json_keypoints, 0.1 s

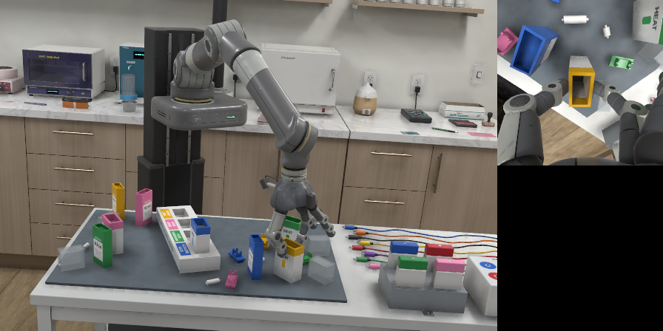R 768 -77 97, -1 5 -100, -19 98 5, 31, tips 0 -28 175, 30 119 162, 0 26 177, -30 119 162. Base. Camera 1775 -869 697, -80 52 -30, 53 85 6
{"arm": {"points": [768.4, -83.4, 216.4, 772.2, -102.0, 95.3, 762.8, -52.2, 97.9], "thumb": [0.0, -27.9, 175.5], "index": [30.3, 119.0, 161.7], "middle": [0.0, 26.2, 177.4], "ring": [-30.3, 119.0, 161.7]}, "base": [0.0, 0.0, 0.000]}

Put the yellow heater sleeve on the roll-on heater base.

{"arm": {"points": [768.5, -83.3, 229.3, 770.9, -94.6, 108.5, 764.3, -59.6, 110.4], "thumb": [0.0, -16.7, 171.9], "index": [30.3, 111.0, 167.7], "middle": [0.0, 10.0, 171.7], "ring": [-30.3, 111.0, 167.7]}, "base": [0.2, 0.0, 0.000]}
